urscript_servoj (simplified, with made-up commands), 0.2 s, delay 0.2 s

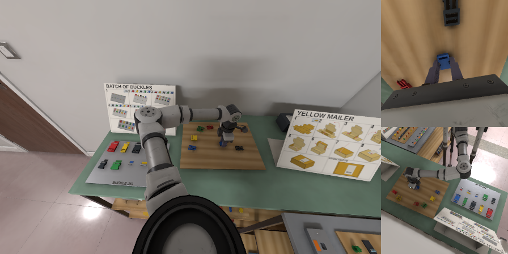R joints -28 91 100 105 92 80 12, 687 -199 25, 0 1 -100, -100 -2 0, 25. Torso joints 634. Base. Camera 250 -2 626, 69 -1 -73, -2 -100 0
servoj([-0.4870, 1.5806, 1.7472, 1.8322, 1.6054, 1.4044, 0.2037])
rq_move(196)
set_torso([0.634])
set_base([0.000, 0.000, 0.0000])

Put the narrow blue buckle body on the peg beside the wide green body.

servoj([-0.6214, 1.6429, 1.6912, 1.9457, 1.5475, 1.4394, 0.0985])
rq_move(254)
